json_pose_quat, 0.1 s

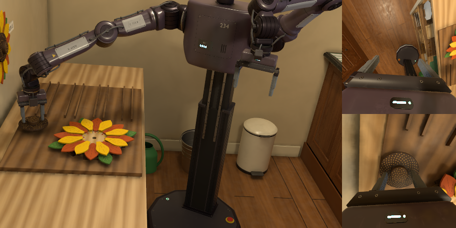R 506 -632 74, 0 0 -100, -74 67 0, 64. L 454 234 422, 0 0 -100, 0 -100 0, 110. Base. Camera 1788 412 980, -84 -29 -46, -37 92 10
{"right": {"position": [0.506, -0.632, 0.074], "rotation": [0.002, 0.406, -0.914, 0.000], "gripper": 0.064}, "left": {"position": [0.454, 0.234, 0.422], "rotation": [0.001, -1.000, 0.000, 0.001], "gripper": 0.110}, "base": [0.000, 0.000, 0.000]}

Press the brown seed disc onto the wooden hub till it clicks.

{"right": {"position": [0.507, -0.632, 0.070], "rotation": [0.001, 0.406, -0.914, 0.001]}, "left": {"position": [0.454, 0.235, 0.422]}}
